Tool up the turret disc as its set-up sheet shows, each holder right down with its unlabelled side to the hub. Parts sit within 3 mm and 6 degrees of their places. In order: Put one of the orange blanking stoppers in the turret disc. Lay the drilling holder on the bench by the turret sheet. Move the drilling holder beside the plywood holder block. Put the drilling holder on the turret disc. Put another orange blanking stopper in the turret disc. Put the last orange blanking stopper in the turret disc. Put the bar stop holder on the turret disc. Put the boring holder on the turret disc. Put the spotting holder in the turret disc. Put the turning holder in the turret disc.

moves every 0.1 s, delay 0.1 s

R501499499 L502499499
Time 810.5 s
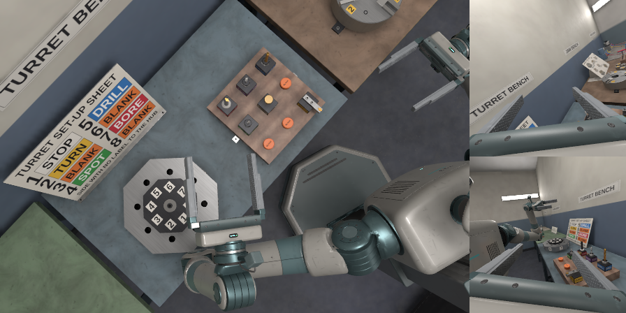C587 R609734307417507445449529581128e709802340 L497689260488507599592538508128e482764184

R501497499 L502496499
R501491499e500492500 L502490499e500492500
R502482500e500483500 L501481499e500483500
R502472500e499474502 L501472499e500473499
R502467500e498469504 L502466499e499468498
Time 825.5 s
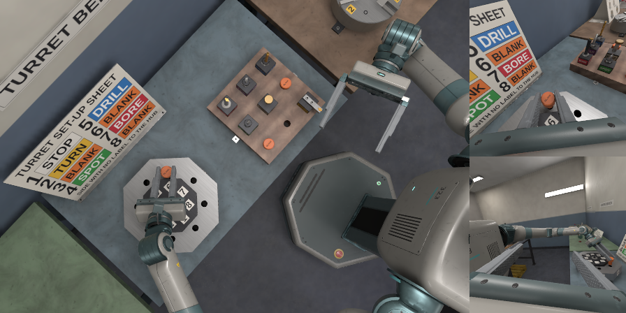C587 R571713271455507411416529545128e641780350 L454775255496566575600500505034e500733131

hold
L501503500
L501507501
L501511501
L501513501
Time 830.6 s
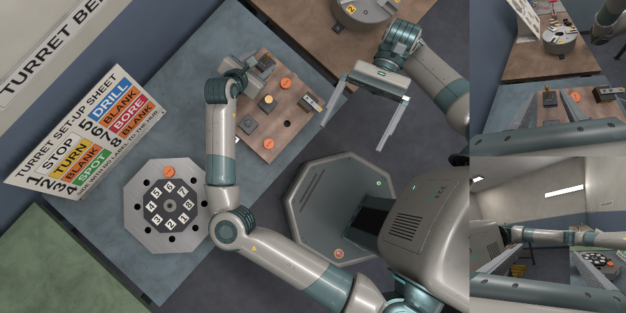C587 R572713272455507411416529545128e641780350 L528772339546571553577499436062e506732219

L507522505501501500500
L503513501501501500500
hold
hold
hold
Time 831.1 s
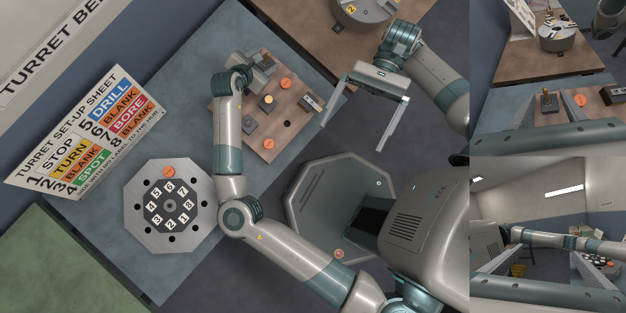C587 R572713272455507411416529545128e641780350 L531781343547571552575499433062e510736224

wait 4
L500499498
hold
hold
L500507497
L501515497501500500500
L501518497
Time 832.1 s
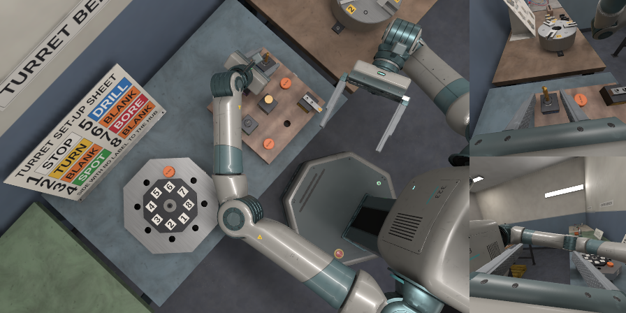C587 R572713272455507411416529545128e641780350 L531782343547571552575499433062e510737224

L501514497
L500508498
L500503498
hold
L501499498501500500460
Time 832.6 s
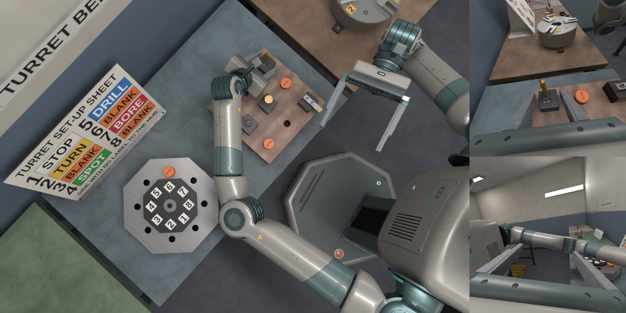C587 R572713272455507411416529545128e641780350 L531787343547571552575500433062e511740223

L501499498501500500460
L500499499500500500460
L500499499500500500490
L500498499500500500490
L500491499500500500490
L501482498
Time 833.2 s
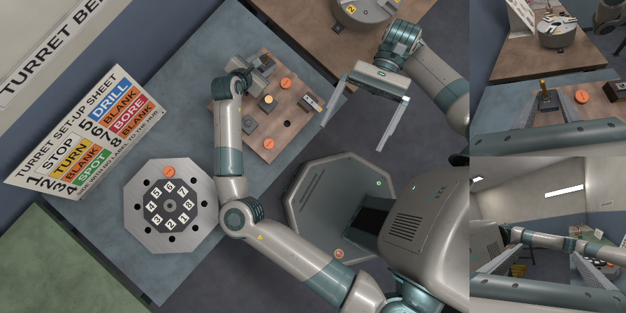C587 R572713272455507411416529545128e641780350 L531787343547571552574500433047e511740223

L501468498
L501455498
L500442497501499500500
L498433496501498500500
L494429493501495500500
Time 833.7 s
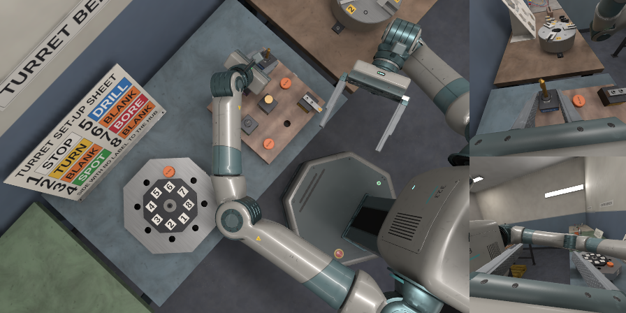C587 R572713272455507411416529545128e641780350 L531776343547571552575500433047e508734223

L490429490501491500500
L484438486501486499500
L479448482501481499500
L475465478501478499500
L472478476501476500500
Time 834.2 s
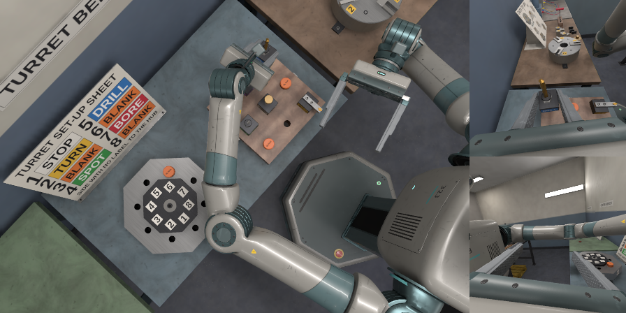C587 R572713272455507411416529545128e641780350 L526751339539571558583500445047e502720216

L471488474501475500500
L470494474500475500500e485487462
L470496474500475499500
L470497473500475499500
L470497473501475499500
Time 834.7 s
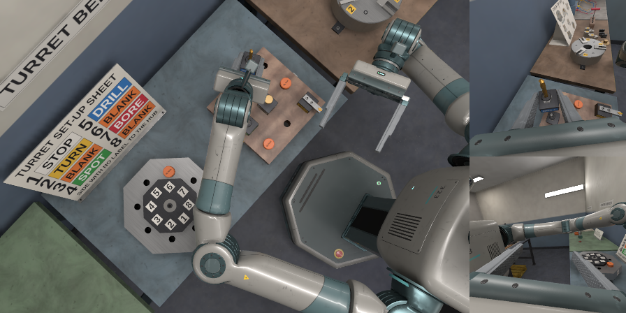C587 R572713272455507411416530545128e641781350 L515746330517571568597500476047e495714201

L470498473501475500500
L470498472501475500500
L470498472500474500500
L470497472500474499500
L470497472500474499500
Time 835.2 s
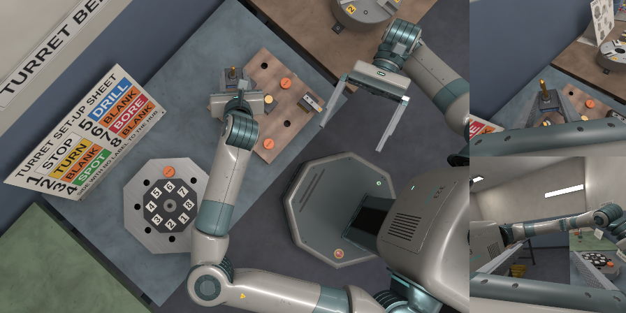C587 R572713272455507411416529545128e641781350 L502747320492571570599500511047e492711190

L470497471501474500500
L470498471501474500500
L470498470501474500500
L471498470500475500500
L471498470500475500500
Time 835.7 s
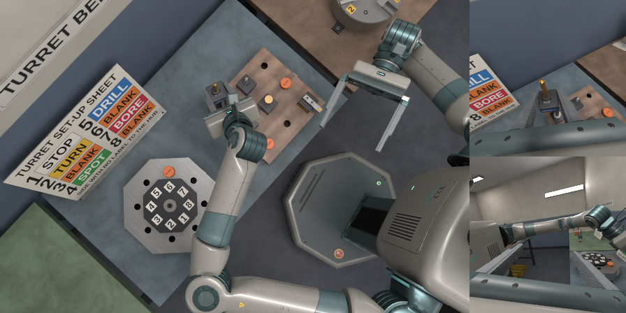C587 R572713272455507411416530545128e641781350 L490747309468571563589500546047e492711185

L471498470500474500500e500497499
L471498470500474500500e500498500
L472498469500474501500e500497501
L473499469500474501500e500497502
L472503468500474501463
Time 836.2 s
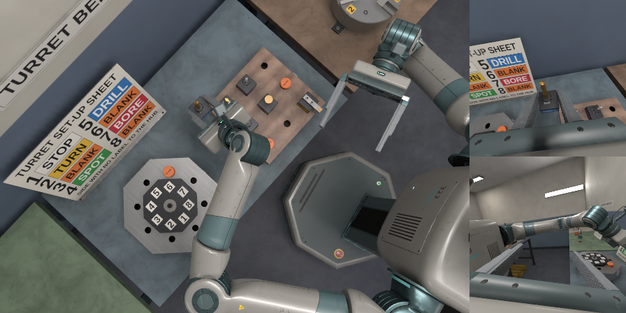C587 R572713272455507411416529545128e641780350 L478746297448571548567499574037e491710184

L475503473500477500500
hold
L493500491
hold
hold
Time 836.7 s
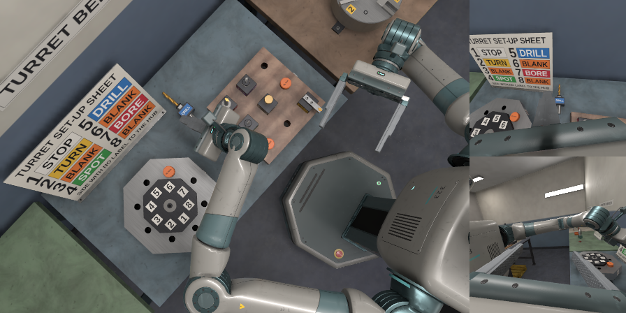C587 R571713272455507411416530545128e641781350 L470747288437571533546499589000e491709184

hold
hold
L498504505500502499540
L495510512500504499540
L490521522499506497540
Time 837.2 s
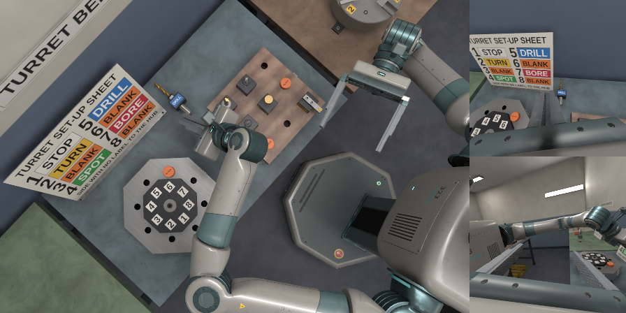C587 R572713272455507411416529545128e641781350 L469748289438571533546499589025e491709185

L485530531499509497523
L481539539498511496500
L479545543498512496500
L480549542498512496500
L482548538498511496500
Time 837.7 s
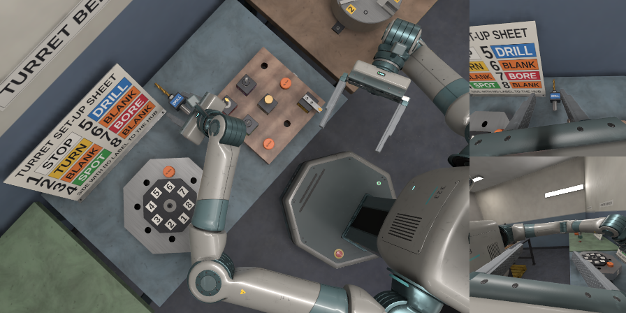C587 R572713272455507411416529545128e641780350 L462762303446575538557499582062e493716191

L487542528499508497500
L492533518500505498500
L497523509
L499513503
L500507500500501501500
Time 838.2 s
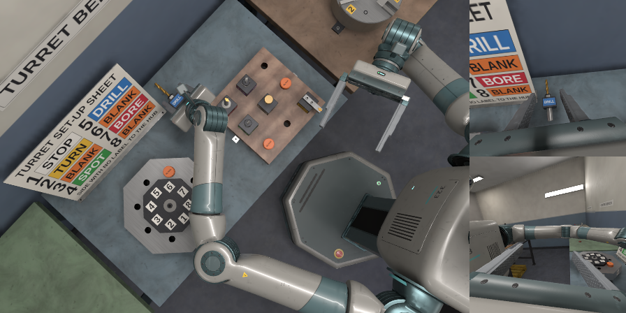C587 R572713272455507411416529545128e641780350 L458777312452578541564498577062e496724199

hold
hold
hold
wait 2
L500505499
L500512499e502506502
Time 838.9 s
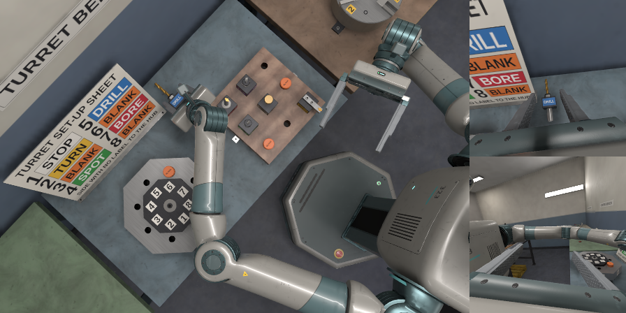C587 R572713272455507411416529545128e641781350 L457778312452577541564499577062e496725199

L500525499e503512502
L500534499501500500500
L500542499
L500543499
L500538498
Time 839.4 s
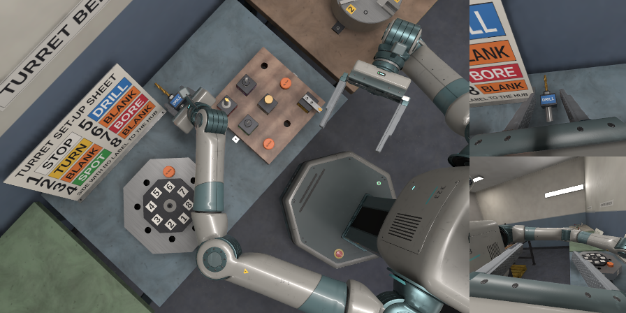C587 R572713272455507411416529545128e641781350 L457788312452577542564498577062e497730199

L501531498
L501524498
L501518499
L501511499
hold
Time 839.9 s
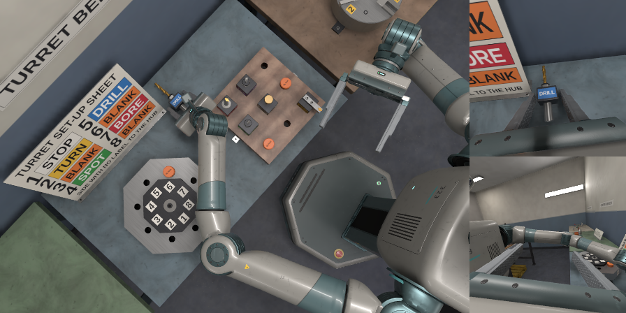C587 R572713272455507411416529545128e641780350 L457801312452577542564498577062e499737200

hold
L501499499500500500460
L501499499500500500460
L501499499500500500460
L501499499500500500490
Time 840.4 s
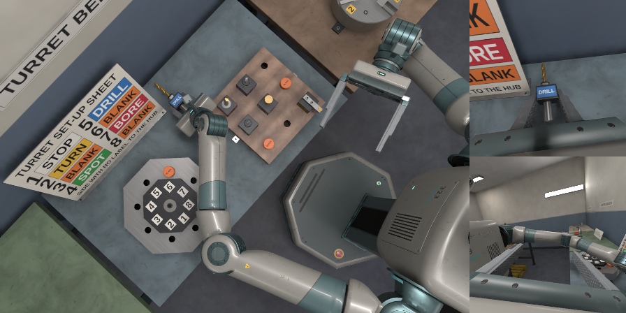C587 R572713272455507411416529545128e641781350 L457803312452577542564498576048e499738200

L501498499500500500490
L500491499500500500490
L500483499
L501468499
L502454498e493475497
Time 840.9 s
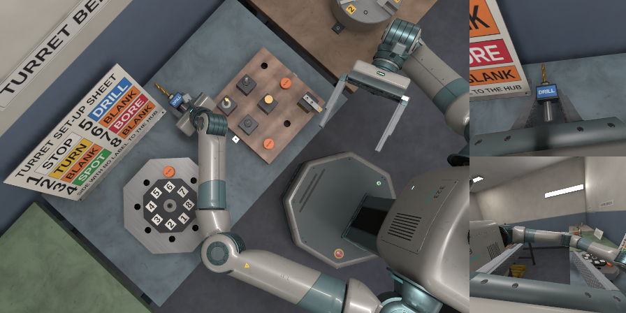C587 R571713272455507411416530545128e641781350 L457801312452578541564499577048e499738200

L508447491501499501500
L514450483501498501500
L524461472500496501500
L533473462500494501500
L541486453500493500500
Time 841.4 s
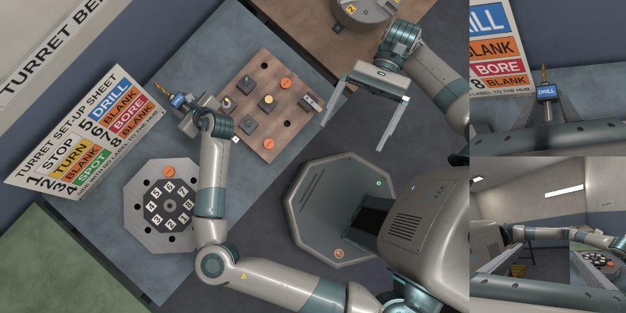C587 R572713272455507411416529545128e641780350 L462784307451577540562499578047e496729196

L545495449500493500500e494504468
L547503447500492500500e496509470
L547508447500492501500e498511474
L547511447500492501500e500515476
L547512447500492501500e501516478
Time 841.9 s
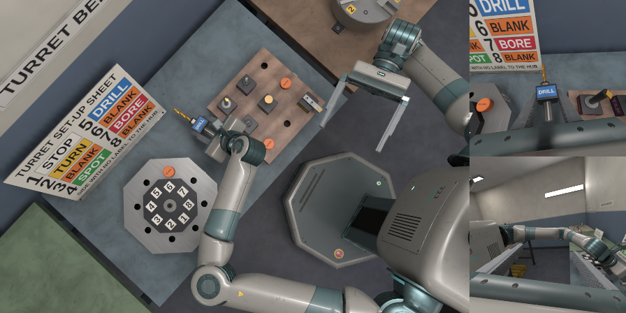C587 R572713272455507411416530545128e641781350 L480784288446577535554499584047e494730183

L547512447500492500500e502518480
L547513447500492500500e503519482
L547515447500492500500e505521485
L546517448500492500500e504516489
L542520453500493501500e501505495
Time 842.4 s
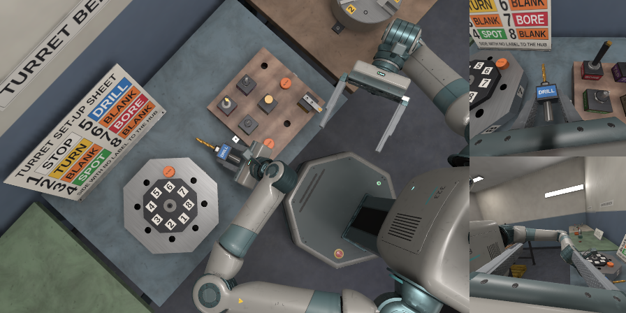C587 R572713272455507411416529545128e641780350 L498790267443577529545500589047e494737175

L537522460500494501500e499497502
L526522471e498490506
L517521482500497500500e497488508
L509516490e498492506
L504510495
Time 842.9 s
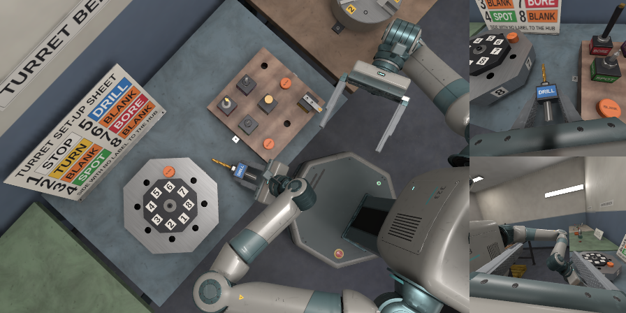C587 R572713272455507411416529545128e641781350 L510799255441576525539500592047e494737175

hold
hold
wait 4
L502497500
hold
hold
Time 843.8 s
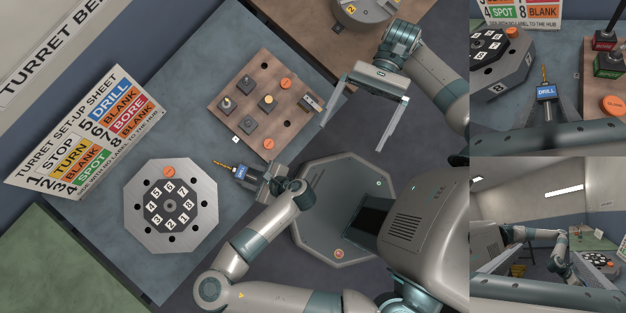C587 R572713272455507411416529545128e641781350 L510801254441577525538500592047e494736176

hold
hold
L501501499500500501500
L501506499500500501514
hold
hold
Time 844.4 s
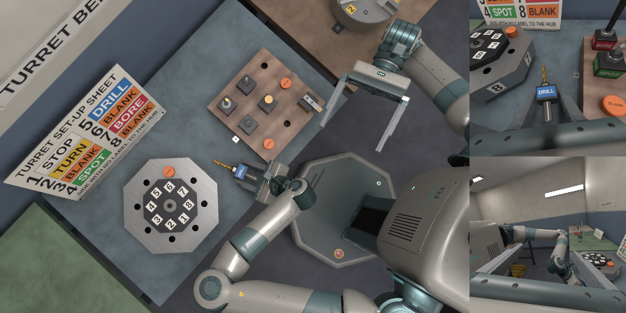C587 R572713272455507411416529545128e641781350 L510802255440576525538500593061e494737176

L501502498
hold
hold
hold
hold
L501491499
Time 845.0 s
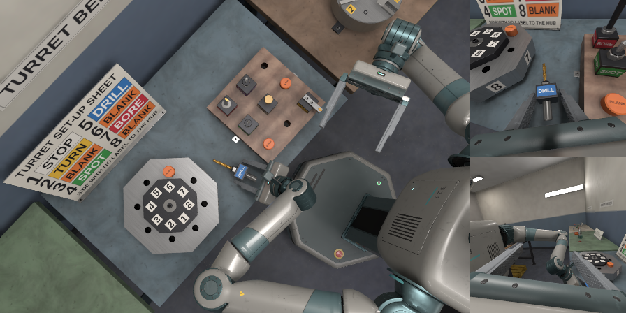C587 R572713272455507411416529545128e641781350 L510803254440576525538500592061e495738176

L501482500
L500469500e494475504
L501461499e492459509
L500460499e492456508
L501465499
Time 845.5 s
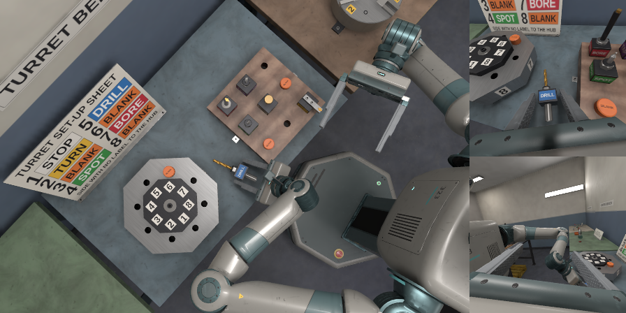C587 R572713272455507411416529545128e641781350 L510794254440576525538500592061e493732177

L501475499
L501484499
hold
hold
hold
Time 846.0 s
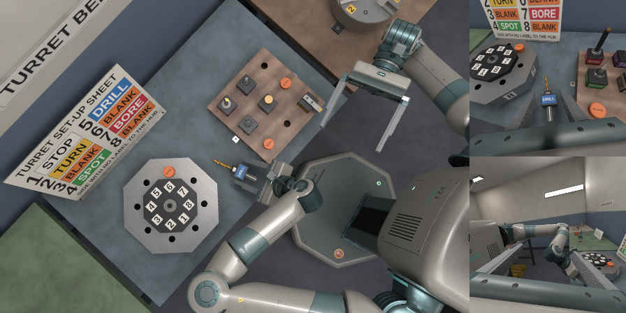C587 R572713272455507411416529545128e641781350 L510786254440576525538500592061e492722179

hold
L500493499499500498500
L500488499498500496500
L499485500496500492500
L499487500495500488500
L498492500493500483500
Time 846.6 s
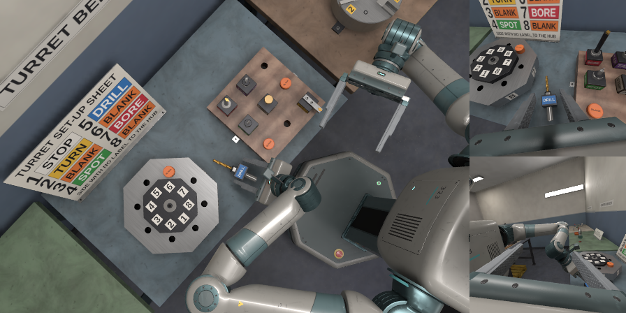C587 R572713272455507411416529545128e641780350 L510783254444580522538501592061e491720178

L499496500492501480500e498483484
L499499500491501478500
L499500501491501478500
L499501501491501478500
L500501501491501478500
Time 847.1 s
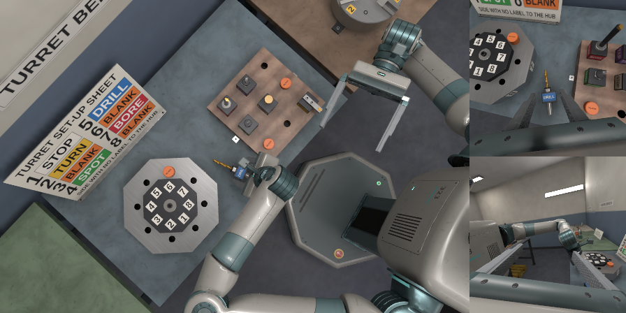C587 R572713272455507411416530545128e641781350 L509782255469594512539501592061e491713172

L499501500491500478500
L500501500490500478500
L499501500490500478500
L500501501490501478500
L500501501491501478500
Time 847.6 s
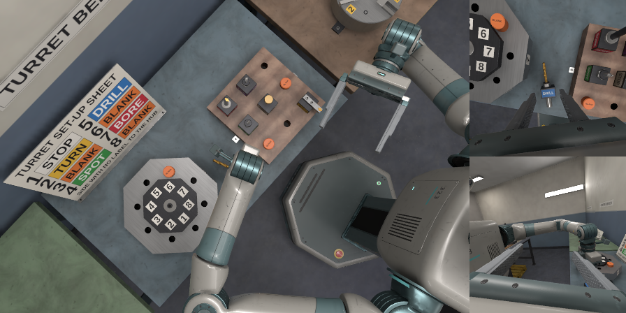C587 R572713272455507411416529545128e641781350 L508783255499600499540501592061e491713172

L500500501491501478500
L499500500490500478500
L499501500490500478500
L499504500491500479500
L499507500492501482500
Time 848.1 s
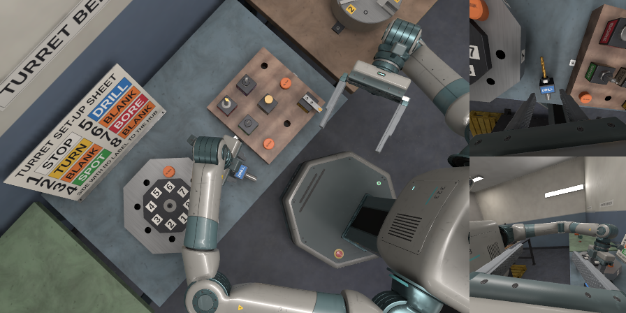C587 R572713272455507411416529545128e641781350 L508783256530594486540501591061e491717179

L499510500494501486500
L500512499495500490500
L500511499497500494500
L500508498498500497500
hold
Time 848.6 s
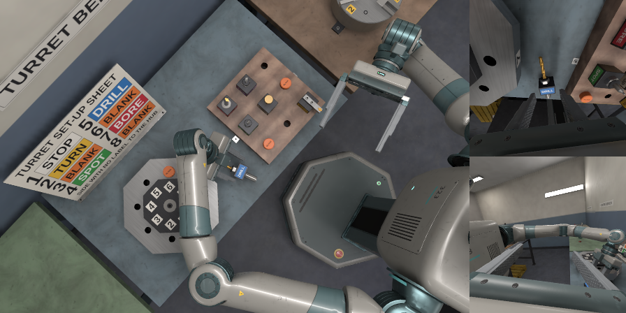C587 R572713272455507411416529545128e641781350 L507787256546586479541501591061e493723186

hold
L501500499500500500500
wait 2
L500505499
L500512499501500500500
L500522499
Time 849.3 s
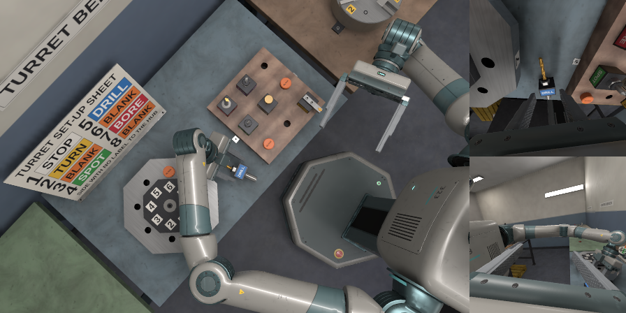C587 R572713272455507411416529545128e641781350 L507789256546586478541501591061e493724187

L501528499
L501529499501499500500
L501526498
L500520499
L500516499
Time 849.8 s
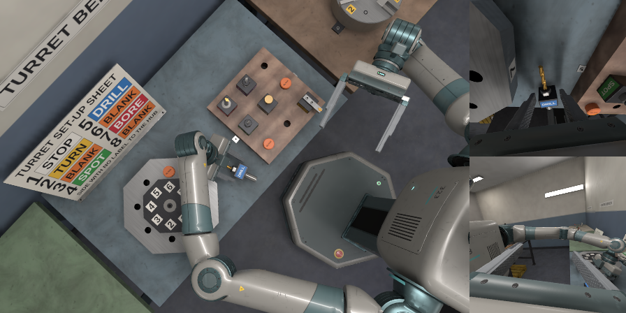C587 R572713272455507411416529545128e641781350 L507799256546586479541500591061e494729187

L501510499
hold
hold
L500500499500500501460
L500499499500500501460
